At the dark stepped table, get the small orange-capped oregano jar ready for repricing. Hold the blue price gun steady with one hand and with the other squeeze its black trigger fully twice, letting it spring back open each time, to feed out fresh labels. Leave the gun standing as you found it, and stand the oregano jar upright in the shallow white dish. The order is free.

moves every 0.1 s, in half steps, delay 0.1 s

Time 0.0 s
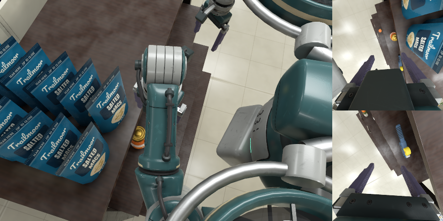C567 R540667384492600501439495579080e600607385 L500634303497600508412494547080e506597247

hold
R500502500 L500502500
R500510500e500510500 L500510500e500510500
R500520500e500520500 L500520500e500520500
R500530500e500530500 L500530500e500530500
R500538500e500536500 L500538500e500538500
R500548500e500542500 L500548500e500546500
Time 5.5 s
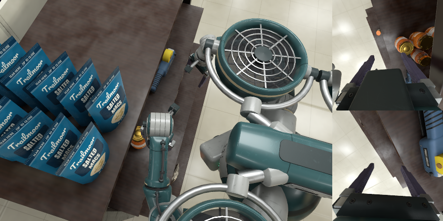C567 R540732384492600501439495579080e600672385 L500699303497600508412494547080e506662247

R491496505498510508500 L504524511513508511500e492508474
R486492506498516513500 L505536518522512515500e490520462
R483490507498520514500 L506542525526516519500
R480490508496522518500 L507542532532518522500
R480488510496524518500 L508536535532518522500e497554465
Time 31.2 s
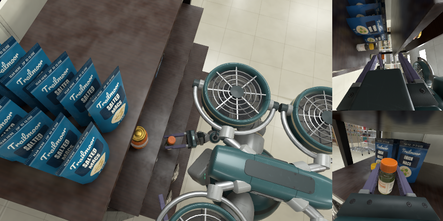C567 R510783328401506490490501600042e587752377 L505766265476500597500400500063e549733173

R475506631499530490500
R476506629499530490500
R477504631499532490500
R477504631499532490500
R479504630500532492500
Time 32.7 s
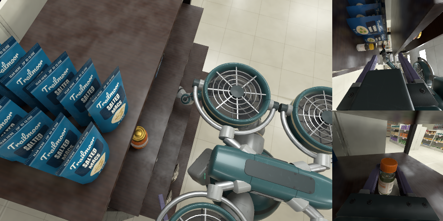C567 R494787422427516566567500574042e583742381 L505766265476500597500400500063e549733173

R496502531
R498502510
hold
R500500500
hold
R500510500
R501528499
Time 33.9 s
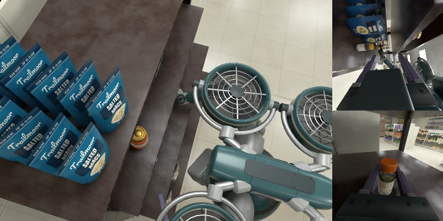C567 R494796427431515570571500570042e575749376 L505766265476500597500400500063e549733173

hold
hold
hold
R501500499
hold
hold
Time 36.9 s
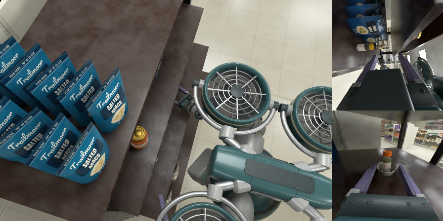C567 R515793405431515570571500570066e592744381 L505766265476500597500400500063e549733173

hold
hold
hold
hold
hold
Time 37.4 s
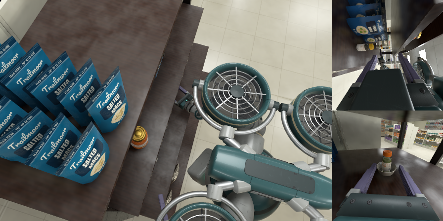C567 R515793405431515570571500570066e592744381 L505766265476500597500400500063e549733173

done
